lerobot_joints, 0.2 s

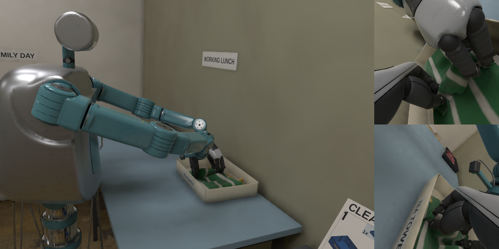R joints 74 1 -89 49 102 -44 -57, 543 89 31, 13 6 -99, 2 100 7, 0, tips 13 38 124, 19 51 125, 1 50 126. L joints 71 17 -75 45 94 -44 -61, 650 107 32, 24 3 -97, -34 94 -5, 0, tips 15 -36 126, 20 -52 126, 4 -50 125. Torso joints 348. Base. Camera 223 -1057 551, 22 94 -24, 97 -22 5
{"right_j1.pos": 74.4, "right_j2.pos": 0.9, "right_j3.pos": -88.6, "right_j4.pos": 49.1, "right_j5.pos": 102.1, "right_j6.pos": -43.7, "right_j7.pos": -56.6, "right_grip.pos": 0, "right_thumb_x.pos": 13.1, "right_thumb_y.pos": 37.8, "right_thumb_z.pos": 124.3, "right_index_x.pos": 19.2, "right_index_y.pos": 51.3, "right_index_z.pos": 125.0, "right_middle_x.pos": 1.4, "right_middle_y.pos": 49.9, "right_middle_z.pos": 126.4, "left_j1.pos": 71.3, "left_j2.pos": 17.0, "left_j3.pos": -74.7, "left_j4.pos": 44.7, "left_j5.pos": 94.4, "left_j6.pos": -43.7, "left_j7.pos": -61.1, "left_grip.pos": 0, "left_thumb_x.pos": 15.3, "left_thumb_y.pos": -36.1, "left_thumb_z.pos": 125.6, "left_index_x.pos": 20.4, "left_index_y.pos": -52.0, "left_index_z.pos": 126.1, "left_middle_x.pos": 3.7, "left_middle_y.pos": -49.7, "left_middle_z.pos": 125.5, "t1.pos": 347.6, "forward.pos": 0.0, "left.pos": 0.0, "turn_left.pos": 0.0}

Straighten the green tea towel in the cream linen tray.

{"right_j1.pos": 74.4, "right_j2.pos": 0.5, "right_j3.pos": -88.5, "right_j4.pos": 48.7, "right_j5.pos": 102.1, "right_j6.pos": -43.7, "right_j7.pos": -56.6, "right_grip.pos": 0, "right_thumb_x.pos": 18.3, "right_thumb_y.pos": 64.2, "right_thumb_z.pos": 112.8, "right_index_x.pos": 19.6, "right_index_y.pos": 36.2, "right_index_z.pos": 118.0, "right_middle_x.pos": 4.6, "right_middle_y.pos": 38.3, "right_middle_z.pos": 120.1, "left_j1.pos": 71.3, "left_j2.pos": 17.1, "left_j3.pos": -74.5, "left_j4.pos": 44.6, "left_j5.pos": 94.5, "left_j6.pos": -43.9, "left_j7.pos": -61.4, "left_grip.pos": 0, "left_thumb_x.pos": 18.8, "left_thumb_y.pos": -67.9, "left_thumb_z.pos": 111.7, "left_index_x.pos": 19.2, "left_index_y.pos": -30.8, "left_index_z.pos": 116.1, "left_middle_x.pos": 4.8, "left_middle_y.pos": -40.0, "left_middle_z.pos": 120.1, "t1.pos": 347.5, "forward.pos": -0.1, "left.pos": 0.0, "turn_left.pos": 0.0}
